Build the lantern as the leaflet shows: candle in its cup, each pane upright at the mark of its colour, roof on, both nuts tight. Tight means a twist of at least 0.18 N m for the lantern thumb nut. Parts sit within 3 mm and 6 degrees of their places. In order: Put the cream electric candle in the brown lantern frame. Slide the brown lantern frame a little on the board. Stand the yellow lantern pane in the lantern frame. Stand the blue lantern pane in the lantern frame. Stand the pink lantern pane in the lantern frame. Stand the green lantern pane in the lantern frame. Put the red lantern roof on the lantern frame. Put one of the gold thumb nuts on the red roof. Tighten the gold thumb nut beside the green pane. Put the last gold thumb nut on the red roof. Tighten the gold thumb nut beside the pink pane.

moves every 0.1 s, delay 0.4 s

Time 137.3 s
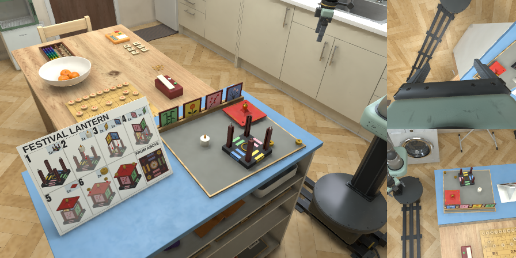C541 R639649588493600496474494404110e709574530

hold
R500497500
R500491500e500491500
R500483500e500482500
R500477500e500478500
R500474500e501479500
R500477500e500480500
R500481500e500480500
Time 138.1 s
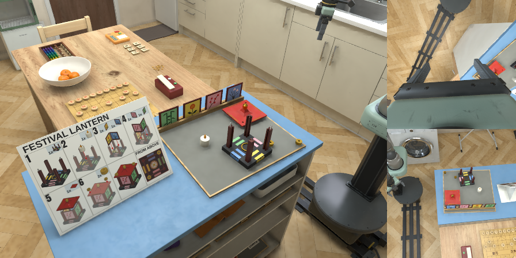C541 R639645588493600496474494404110e709573530

R500484500e499480500
R500489500e499483501
hold
hold
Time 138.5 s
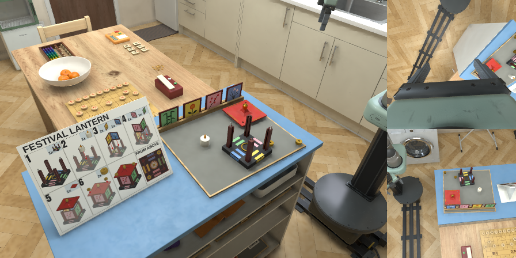C541 R639635588493600496474494404110e710563530

hold
hold
hold
B500498500
